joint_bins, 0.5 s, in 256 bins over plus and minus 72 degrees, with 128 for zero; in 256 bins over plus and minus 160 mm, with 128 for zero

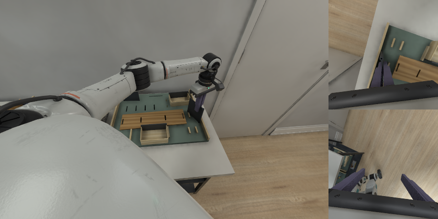R joints 124 80 -93 117 -70 114 -114, 330 -380 1121, 0 0 -100, -42 -91 0, 128. L joints 78 28 -77 58 -103 91 -77, 600 240 899, 0 0 -100, -96 27 0, 4. Torso joints 390. Base. Head 43 45. Camera 130 56 1361, 52 48 -71, 68 -73 0

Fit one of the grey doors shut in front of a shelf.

128 128 128 128 128 128 128 255 137 133 131 138 132 139 134 0 128 128 128 128 128 128
